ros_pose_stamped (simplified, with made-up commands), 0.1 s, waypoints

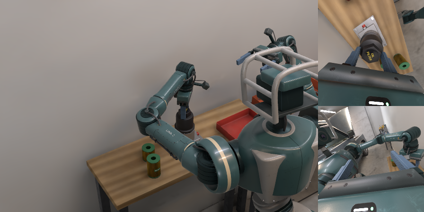R 385 -131 438, -27 96 -7, 95 25 -17, 110. L 532 78 185, 1 0 -100, -79 61 -1, 60. Base. Camera -859 783 1404, 73 -31 -61, -41 -91 -3
right_pose: {position: {x: 0.3848, y: -0.1306, z: 0.4384}, orientation: {x: -0.491, y: -0.542, z: -0.365, w: 0.576}}
right_gripper: {position: 0.1100}
left_pose: {position: {x: 0.5319, y: 0.0776, z: 0.1850}, orientation: {x: -0.442, y: 0.897, z: -0.001, w: 0.005}}
left_gripper: {position: 0.0596}
base: {forward: 0.0000, left: 0.0000, turn_left: 0.000}

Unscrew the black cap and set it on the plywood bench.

left_pose: {position: {x: 0.5319, y: 0.0771, z: 0.1845}, orientation: {x: -0.440, y: 0.898, z: -0.001, w: 0.005}}
base: {forward: -0.0004, left: 0.0001, turn_left: 0.000}
